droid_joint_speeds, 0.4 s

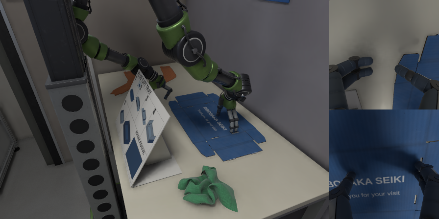R joints -12 19 41 47 -60 77, 510 -59 17, 1 0 -100, 0 -100 0, 125, tips 0 -71 146, 12 71 146, -12 72 146. L joints 13 -33 91 52 -18 116, 272 232 25, 14 -1 -99, 98 -11 14, 40, tips 0 29 129, 12 -29 131, -12 -29 131. Torso joints 843. Base. Camera -4 -782 625, 24 81 -53, 95 -30 -4

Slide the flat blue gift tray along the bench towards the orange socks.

[-0.18, -0.02, 0.03, 0.02, 0.10, 0.13, 0.02, 0.000, 0.000, 0.000, 0.000, 0.000, 0.000, 0.000, 0.000, 0.000, 0.00, 0.00, 0.00, 0.00, 0.00, 0.00, 0.68, 0.000, 0.000, 0.000, 0.000, 0.000, 0.000, 0.000, 0.000, 0.000, 0.000, 0.000, 0.000, 0.000]
